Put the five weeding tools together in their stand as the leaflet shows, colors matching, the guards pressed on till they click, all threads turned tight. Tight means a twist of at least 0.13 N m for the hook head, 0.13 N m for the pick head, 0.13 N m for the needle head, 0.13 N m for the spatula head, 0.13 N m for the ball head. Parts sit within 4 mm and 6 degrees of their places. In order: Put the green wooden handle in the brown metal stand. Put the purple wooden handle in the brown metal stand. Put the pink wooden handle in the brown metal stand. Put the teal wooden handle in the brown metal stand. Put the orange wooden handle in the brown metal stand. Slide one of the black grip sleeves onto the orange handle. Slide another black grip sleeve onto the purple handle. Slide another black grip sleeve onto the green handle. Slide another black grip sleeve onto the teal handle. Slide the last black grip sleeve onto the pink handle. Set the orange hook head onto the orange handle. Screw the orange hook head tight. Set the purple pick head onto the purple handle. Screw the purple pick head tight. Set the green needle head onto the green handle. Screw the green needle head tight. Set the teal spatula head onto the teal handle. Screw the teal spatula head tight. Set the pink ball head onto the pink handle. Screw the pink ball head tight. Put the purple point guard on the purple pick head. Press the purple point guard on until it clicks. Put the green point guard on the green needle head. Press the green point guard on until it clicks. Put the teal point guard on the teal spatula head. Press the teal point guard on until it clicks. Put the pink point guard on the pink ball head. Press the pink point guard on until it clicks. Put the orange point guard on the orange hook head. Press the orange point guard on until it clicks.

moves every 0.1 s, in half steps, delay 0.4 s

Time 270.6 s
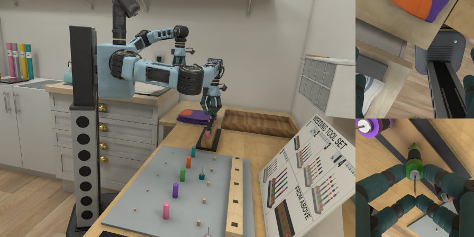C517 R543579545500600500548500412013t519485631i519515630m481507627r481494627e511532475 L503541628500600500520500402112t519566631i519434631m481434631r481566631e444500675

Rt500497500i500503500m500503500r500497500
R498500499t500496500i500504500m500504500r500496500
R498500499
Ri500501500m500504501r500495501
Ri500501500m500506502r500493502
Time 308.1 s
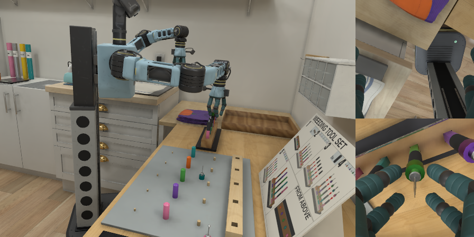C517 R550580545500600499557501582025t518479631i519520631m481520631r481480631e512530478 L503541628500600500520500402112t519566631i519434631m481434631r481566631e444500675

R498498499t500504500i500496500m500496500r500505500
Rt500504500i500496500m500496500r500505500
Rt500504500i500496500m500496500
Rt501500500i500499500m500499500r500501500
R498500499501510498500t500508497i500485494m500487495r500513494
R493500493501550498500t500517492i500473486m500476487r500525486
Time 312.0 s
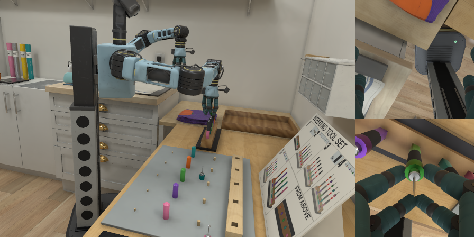C517 R542580546500600500520500402015t517485631i519516631m481508628r481495628e512532476 L503541628500600500520500402112t519566631i519434631m481434631r481566631e444500675

Rr500492502
Rm500504501
Rr500497501
R498494499
R498466499
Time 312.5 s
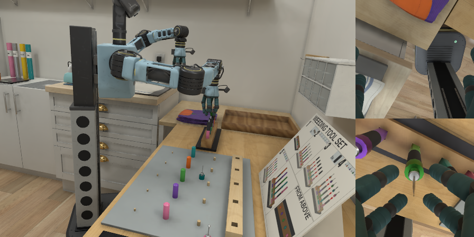C517 R542580546500600500520500402031t518476631i519523631m481519630r481482630e512532476 L503541628500600500520500402112t519566631i519434631m481434631r481566631e444500675

R496432495
R492398477500498500500
R488384452500494500500
R481412407500486500500m500501500
R474452368500482500500
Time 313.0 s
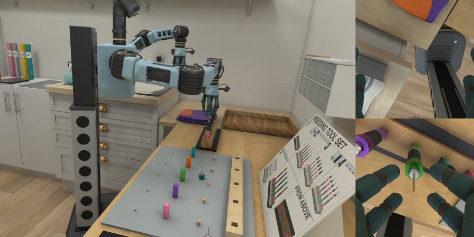C517 R542577546500600500520500402030t518477631i519523631m481522631r481477631e512532476 L503541628500600500520500402112t519566631i519434631m481434631r481566631e444500675

R470494340500478500500e425500375
R465520329499476502500e404506367
R464538328499476502500e389504373
R464546328497476500500
R464552331499476502500
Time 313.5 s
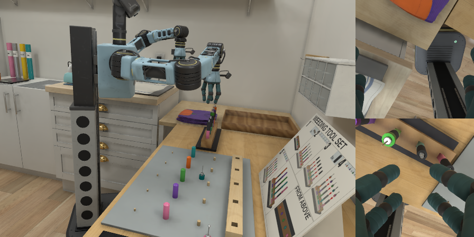C517 R540561532501600501526501404030t518477631i519523631m481523631r481477631e508526468 L503541628500600500520500402112t519566631i519434631m481434631r481566631e444500675

R465556334499476502500
R466562335499478502500
R467564338497478500500
R467568338497478500500
R467570341497478500500
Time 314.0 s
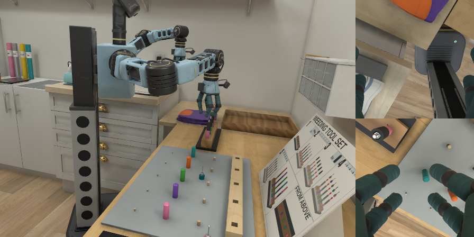C517 R534569499501600501542501409030t518477631i519523631m481523631r481477631e487527443 L503541628500600500520500402112t519566631i519434631m481434631r481566631e444500675

R467574343497478500500
R469574352498480499500
R472570369498482499500e443492493
R475558391498484499500e458496497
R483540424
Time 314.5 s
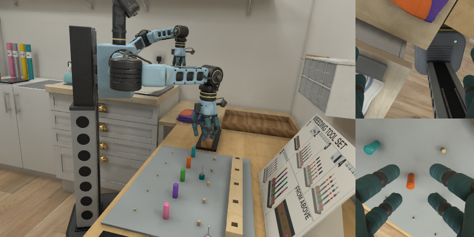C517 R528582468500600501555501416030t518477631i519523631m481523631r481477631e462524432 L503541628500600500520500402112t519566631i519434631m481434631r481566631e444500675

R488524455
R494512478
hold
hold
hold
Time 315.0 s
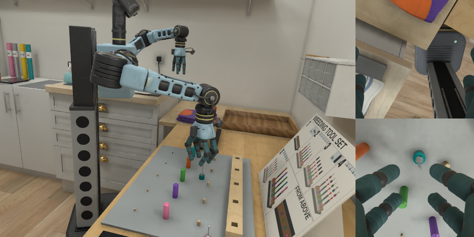C517 R523594445500600501564501423030t518477631i519523631m481523631r481477631e450522431 L503541628500600500520500402112t519566631i519434631m481434631r481566631e444500675

hold
hold
hold
R499498504
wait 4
R499516502
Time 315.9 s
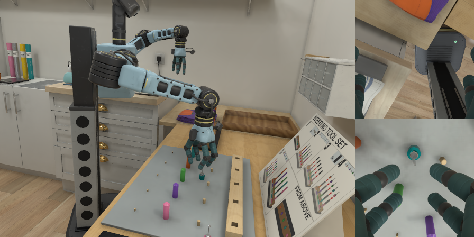C517 R523596443500600500564500423030t518477631i519523631m481523631r481477631e450522430 L503541628500600500520500402112t519566631i519434631m481434631r481566631e444500675

R499536502
R499554502
R497560500
R497556500
R496548502t500504500i500495500m500496500r500505500
R497534500
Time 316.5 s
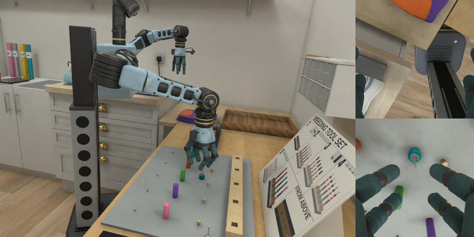C517 R523597444500600500564500423030t518477631i519523631m481523631r481477631e451522430 L503541628500600500520500402112t519566631i519434631m481434631r481566631e444500675

R497524500t500504500i500495500m500496500r500505500
Rt500504500i500495500m500496500r500505500
R499504502t500504500i500495500m500496500r500504500
Rt500504500m500496500r500503500
Rt500501500i500497499r500503499
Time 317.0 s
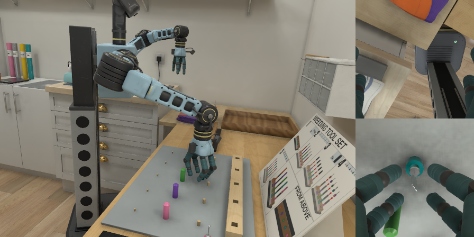C517 R523608444500600500564500423024t518480631i519520631m481521631r481480631e454523431 L503541628500600500520500402112t519566631i519434631m481434631r481566631e444500675

R497496500t500504498i500492497m500494498r500507497
R497490500t500507497i500487495m500490496r500512495
R497478500m500491496
R499466502t500508497i500487495m500493497r500508497
R499458502i500487495
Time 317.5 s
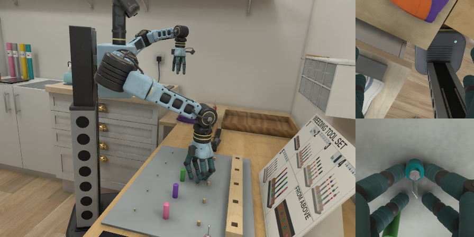C517 R523610444500600500564500423016t518484631i519516631m481515631r481486631e454523431 L503541628500600500520500402112t519566631i519434631m481434631r481566631e444500675

R499458502
R497468500
hold
hold
hold
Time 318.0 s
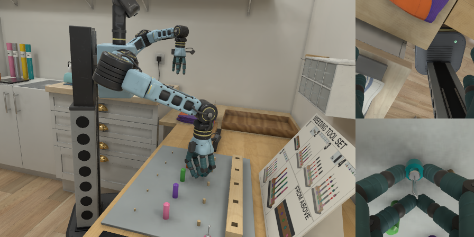C517 R523606444500600500564500423014t518485630i519515631m481508628r481495627e453523431 L503541628500600500520500402112t519566631i519434631m481434631r481566631e444500675

hold
R505482528500498500500
R509464556500496500500
R518442592
R522430617500494500500
R524422634500494500500
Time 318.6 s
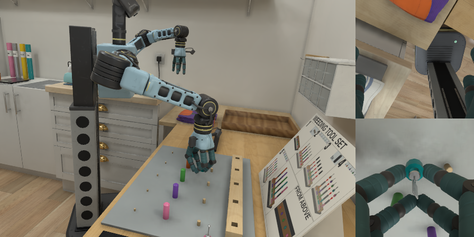C517 R523602444500600500564500423014t518485630i519515631m481508628r481495627e452522431 L503541628500600500520500402112t519566631i519434631m481434631r481566631e444500675

R526422642500494500500
R527426648500494500500
R527428650500494500500
R528434653502494501500
R528436653502494501500e622516553
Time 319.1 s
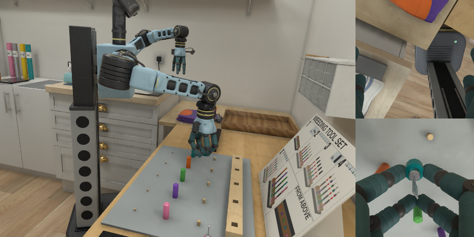C517 R526592460500600500566500425014t518485630i519515631m481508628r481495627e457523431 L503541628500600500520500402112t519566631i519434631m481434631r481566631e444500675

R529442654502494501500e624510565
R528448656500492500500
R530462657
R526476655501492498500
R524492638501494498500
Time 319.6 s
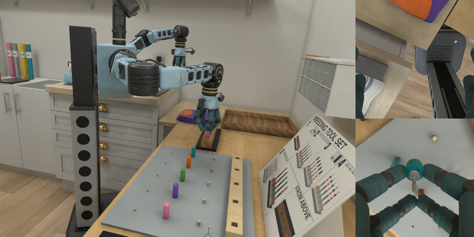C517 R532578489500600500569500428014t518485630i519515631m481508628r481495627e476528437 L503541628500600500520500402112t519566631i519434631m481434631r481566631e444500675

R519504614
R513506578
R507506549501498498500
hold
hold
